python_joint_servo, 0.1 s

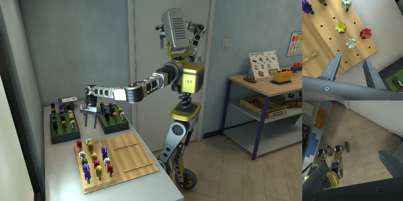R joints 10 129 17 104 -44 104 -158, 297 -358 475, 0 0 -100, 0 -100 0, 110. L joints 90 88 -97 95 75 -86 104, 359 560 165, -2 26 -97, 100 10 0, 48. Torso joints 455. Base. Camera -467 1410 839, 41 -81 -41, -89 -45 0
right.servo_j([0.174, 2.254, 0.303, 1.808, -0.772, 1.809, -2.757])
right.gripper.move(0.110)
left.servo_j([1.566, 1.543, -1.702, 1.658, 1.301, -1.493, 1.812])
left.gripper.move(0.048)
torso.move(0.455)
base.move(0.000, 0.000, 0.000)

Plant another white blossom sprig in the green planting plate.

left.servo_j([1.545, 1.572, -1.708, 1.629, 1.297, -1.453, 1.765])
